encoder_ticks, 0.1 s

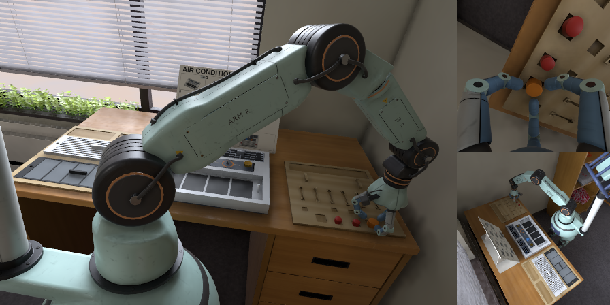R joints 66 50 77 13 49 -76, 215 -556 17, 0 0 -100, 100 3 0, 38, tips 0 -27 133, 23 14 133, -23 14 133. Torso joints 193. Base. Camera -364 -177 562, 84 7 -54, 13 -99 7
2796,2612,2927,2193,2610,1187,38,0,-27,133,23,14,133,-23,14,133,193,0,0,2048

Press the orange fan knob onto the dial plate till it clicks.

2793,2621,2927,2195,2599,1187,38,0,-27,133,23,13,133,-23,14,133,193,0,0,2048
